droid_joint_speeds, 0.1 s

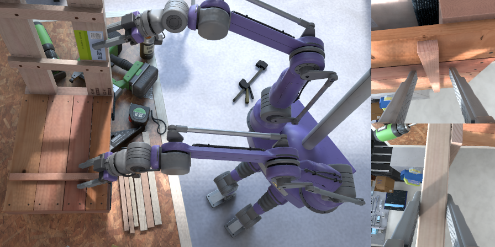R joints 38 -2 64 23 23 -21, 492 -510 472, 77 -44 -47, 49 87 0, 36. L joints -32 47 79 -8 37 5, 693 -261 202, 63 -36 -69, 50 87 0, 54. Torso joints 287. Camera 721 128 1324, -32 -31 -89, -84 53 12

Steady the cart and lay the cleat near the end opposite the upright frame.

[0.00, 0.00, -0.01, 0.00, 0.01, 0.00, 0.05, 0.00, -0.06, 0.00, -0.01, 0.00, 0.01, 0.33, 0.000]
